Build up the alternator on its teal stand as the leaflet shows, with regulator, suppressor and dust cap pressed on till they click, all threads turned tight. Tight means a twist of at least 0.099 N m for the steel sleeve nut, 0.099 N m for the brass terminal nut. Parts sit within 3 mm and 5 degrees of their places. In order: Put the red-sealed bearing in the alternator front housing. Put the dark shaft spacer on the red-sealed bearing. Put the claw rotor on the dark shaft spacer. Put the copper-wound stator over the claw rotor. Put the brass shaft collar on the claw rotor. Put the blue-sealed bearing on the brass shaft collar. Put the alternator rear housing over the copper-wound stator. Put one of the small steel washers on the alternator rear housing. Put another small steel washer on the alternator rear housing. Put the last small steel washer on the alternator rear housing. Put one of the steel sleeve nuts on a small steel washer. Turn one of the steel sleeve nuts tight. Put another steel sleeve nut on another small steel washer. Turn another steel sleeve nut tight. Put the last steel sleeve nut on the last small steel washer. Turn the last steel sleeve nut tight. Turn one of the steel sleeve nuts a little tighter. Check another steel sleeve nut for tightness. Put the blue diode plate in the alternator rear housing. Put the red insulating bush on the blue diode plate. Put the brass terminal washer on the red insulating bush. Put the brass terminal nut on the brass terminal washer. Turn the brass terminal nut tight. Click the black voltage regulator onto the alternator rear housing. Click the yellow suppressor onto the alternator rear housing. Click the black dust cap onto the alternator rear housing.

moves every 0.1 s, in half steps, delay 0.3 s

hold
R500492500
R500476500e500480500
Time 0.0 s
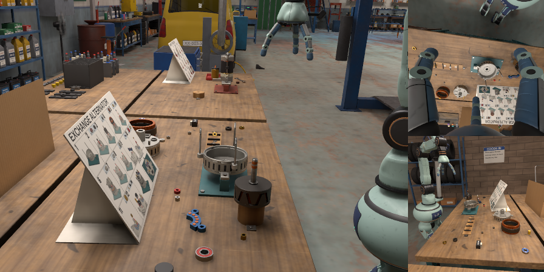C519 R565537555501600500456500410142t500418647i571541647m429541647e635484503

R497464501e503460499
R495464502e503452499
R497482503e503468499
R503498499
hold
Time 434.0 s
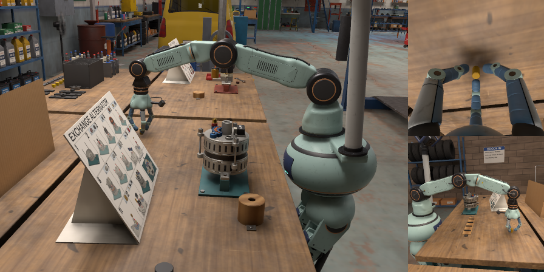C519 R437629636500600500430500428029t500478646i519511647m481511646e519545615

Rt500504500i496497500m504498500
Rt500504501i496497500m504497500
Rt500504501i495497500m504497500
Rt500500499i498499499m501499499
Rt500503497i494497496m505497496
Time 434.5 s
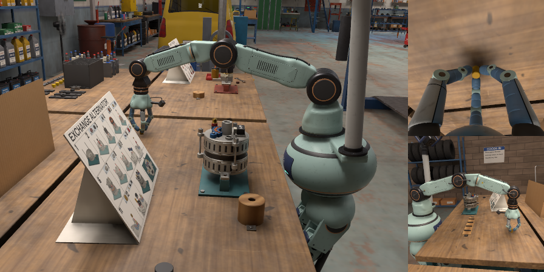C519 R437629636500600500430500428016t500484646i513508647m487508646e519545615

Rt500507496i490495494m510495494
Rt500508496i489494494m511494494
hold
hold
hold
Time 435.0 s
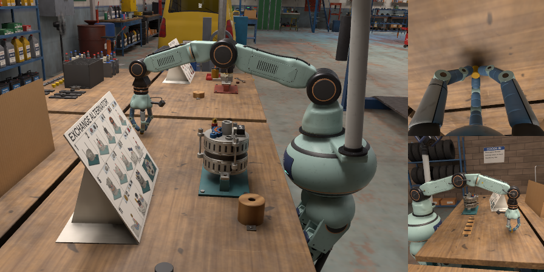C519 R437629636500600500430500428012t500485646i511506646m488507646e519545615

hold
R504480495500502500500
R510462487500504500500
R524454465500506500500
R540460443500506500500
R550458428500508500500
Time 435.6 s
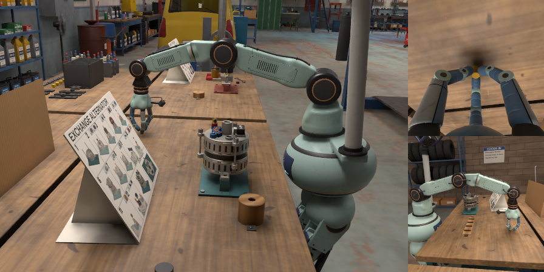C519 R438627636500600500430500429011t500486646i511506646m488507646e520544615

R555458421501510498500
R557458418501510498500
R558460416498508499500
R558458416498508499500
R557458418499510497500
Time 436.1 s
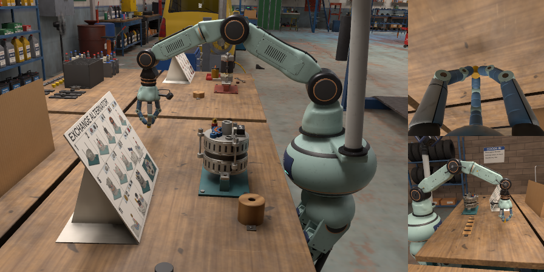C519 R448616621499600500425500434011t500486646i511506646m488507646e528521607

R555458417499510497500
R555460417499508497500
R557460418498508499500
R557460418498510499500
R557458418499510497500
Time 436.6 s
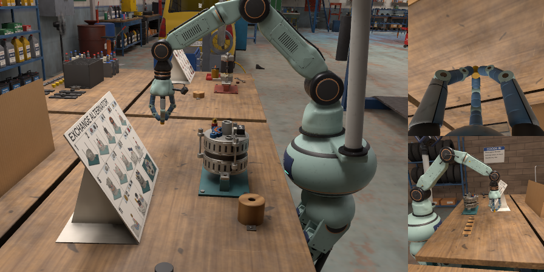C519 R463605598499600501420500440011t500486646i511506646m488507646e542502596

R555458417499508497500
R555458417498508499500
R555458417498510499500
R554460419499510497500
R554460419499508497500
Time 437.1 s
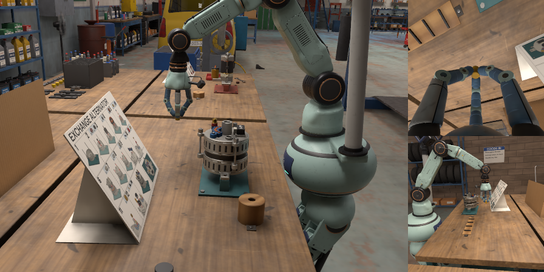C519 R479594576500600501415500447011t500486646i511506646m488507646e556491588

R555460417498508499500
R557458418498510499500
R556458420498510499500
R554460419499508497500
R555460417499508497500
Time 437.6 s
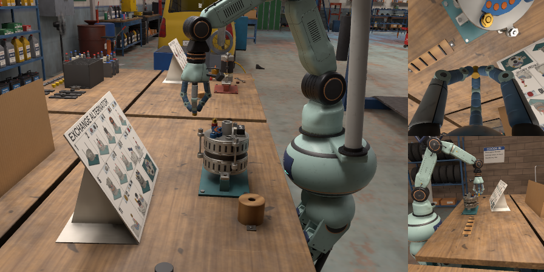C519 R494583554500600500411500454011t500486646i511506646m488507646e569484583

R555464417499510497500
R557482418498510499500
R554506421498512499500
R538538442498512499500
R521564466500510500500
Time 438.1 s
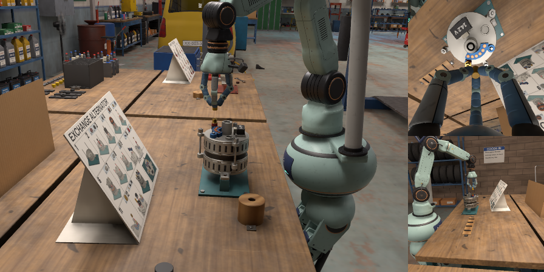C519 R509572532500600501407500463011t500486646i511506646m488507646e577482579

R508562486500508500500
R502546494
R500524500498502499500
hold
hold
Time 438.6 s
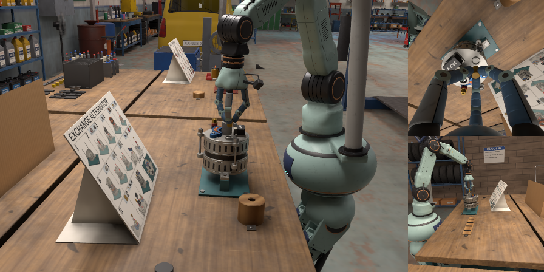C519 R518582518500600501404500472011t500486646i511506646m488507646e576483573

hold
hold
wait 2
R500510500
R501520498
R501522498
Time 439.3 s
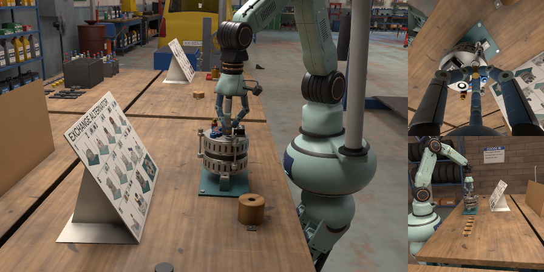C519 R518585518500600500404500473011t500486646i511506646m488507646e575484572

R500518500
Ri490493494m509495496
R502504501
hold
R500500500
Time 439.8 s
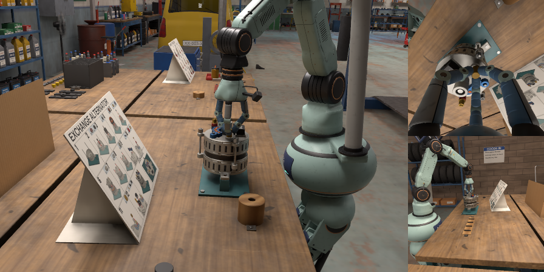C519 R518589518500600500404500473011t500486646i511506646m488507646e574485571

Rt500509496i487493493m511493494
R500506500t500514493i482490488m517490489
R500514500i481489487m518490488
R500514500t500514492
R500514500
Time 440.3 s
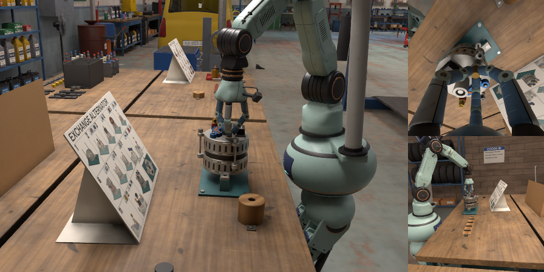C519 R518589518500600500404500473011t500486646i511506646m489506646e574485571

R498516499
R498518499
hold
R500516500502500501500
hold
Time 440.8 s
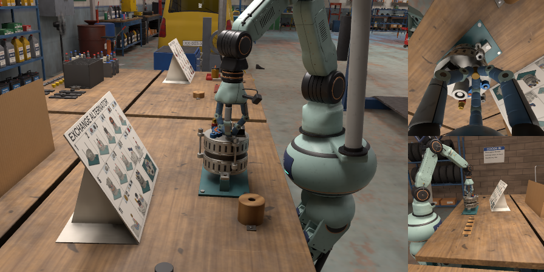C519 R518591518500600500404500473009t500486645i511505645m489506645e573485571

hold
R500508500
R500502500
R500498500
R500494500
hold
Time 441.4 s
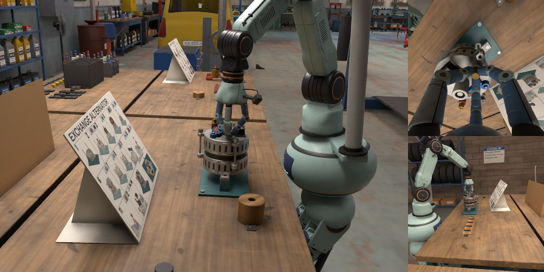C519 R518591518499600501404499473010t500487645i511505645m489506645e574485571

Rt500514493i481490488m518489488
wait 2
Rt500507497i490495495m510494495
Rt500500499i500499500m501500500
Rt500498500i502501500m498501500
Rt500496499i503502499m497502499
hold
Rt500499500
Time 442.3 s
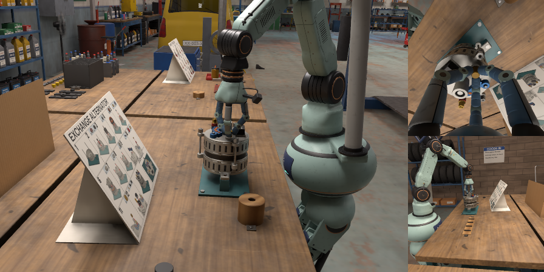C519 R518590518499600501404500473013t500485646i512506646m488507646e574485571

Rt500499501i503502501m497501501
R500500500i503502501m497502501
Rt500498501i503502501
hold
hold
R500480500
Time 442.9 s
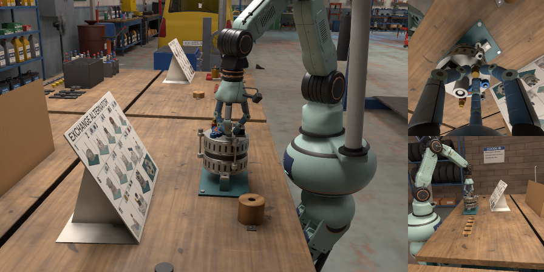C519 R518590518499600501404500473021t500481646i516508646m484509646e574485571

R500460500
R496446494i500501500
R489446485
R475476467
R459510448
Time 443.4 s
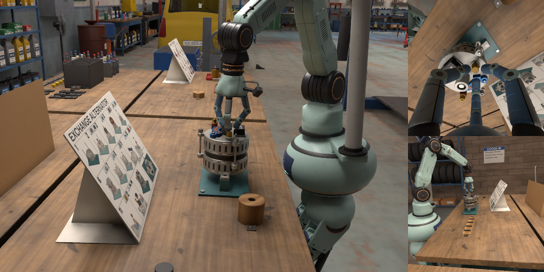C519 R518584518499600501404499473024t500480646i518510646m483510646e575484572

R448530434
R444536428
R447536431
R454534441
R464526456
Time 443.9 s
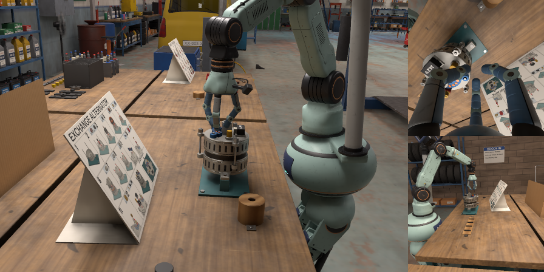C519 R508583506500600501404500473025t500480646i518510646m483510646e569489565

R476518470
R487508484
hold
hold
hold
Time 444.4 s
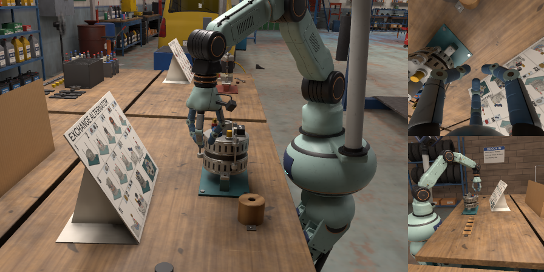C519 R499590493500600501404500473025t500480646i518510646m483510646e558501552

B500501500
B500504500
B500509500
B500514499
B500519499
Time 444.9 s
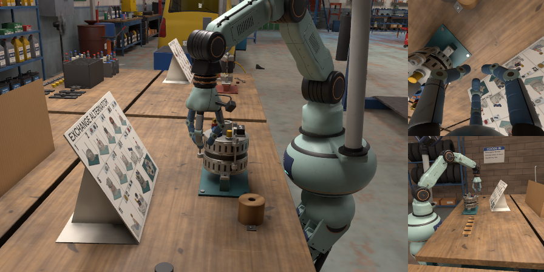C519 R499590493499600501404500473025t500480646i518510646m483510646e558501552

B500522499
B500526499
B500529499
B499532499
B499534499
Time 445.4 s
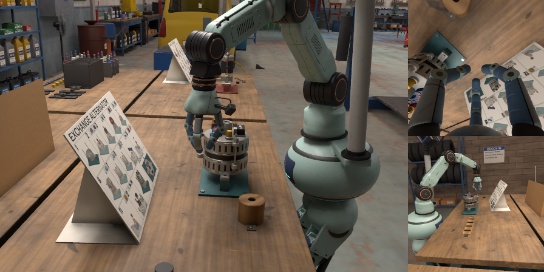C519 R498590484499600501404500473025t500480646i518510646m483510646e557501544

B500536499
B500538498
B500538498
B500538498
B500537499
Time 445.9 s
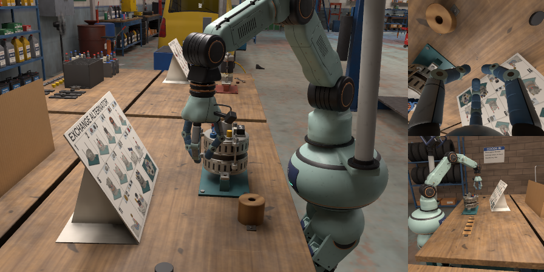C519 R497590466499600501404499473025t500480646i518510646m483510646e556501527

B500535499
B500534499
B500531499
B499528499
B499525499
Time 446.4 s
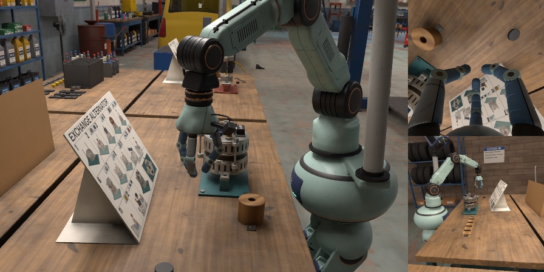C519 R495590447499600501403500474025t500480646i518510646m483510646e555501507

B500522499
B500518499
B500513499
B500508500
hold
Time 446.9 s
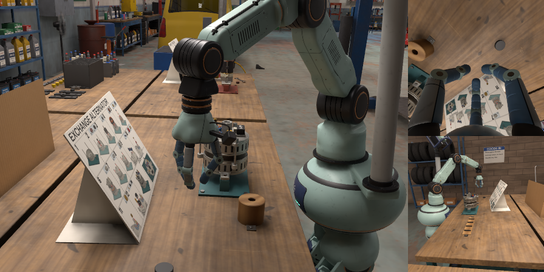C519 R493590433499600501403500474025t500480646i518510646m483510646e554501492

hold
hold
hold
hold
R491516490500494500500t500494500i505503500m495503500
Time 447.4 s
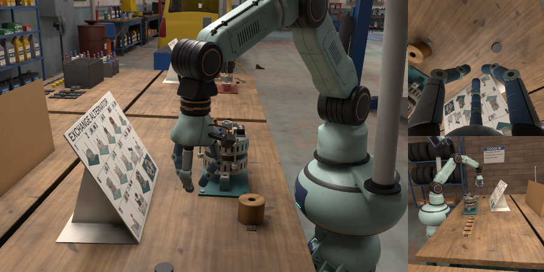C519 R493590431499600501403500474025t500480646i518510646m483510646e553501488

R481534479500490500500t500485500i513507500m487507500
R470554468500484500500
R463568458500478500500
R459578454500476500500
R459582454498476499500
